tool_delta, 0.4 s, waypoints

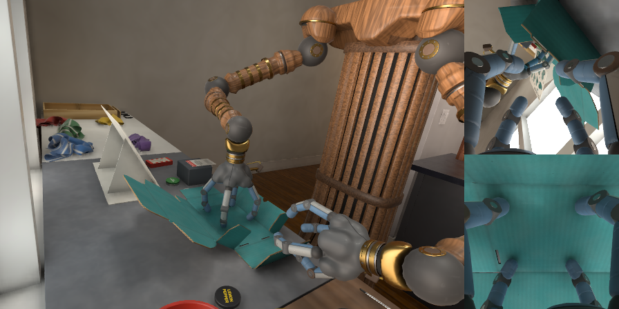R 39 442 795, 0 100 0, -19 0 -98, 120, tips 0 -70 179, 71 0 179, 0 70 179, -69 0 179. L 192 350 557, -53 32 79, 18 95 -27, 64, tips 0 39 177, 45 0 179, 0 -45 179, -45 0 179. Base. Camera 1323, 3 29 96, 99 -11 0

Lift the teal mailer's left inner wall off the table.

R502500510500500501500i498505501m501500500r508498500 L500493510501500500510t500511503i500500500m500500500r500500500 B500500500
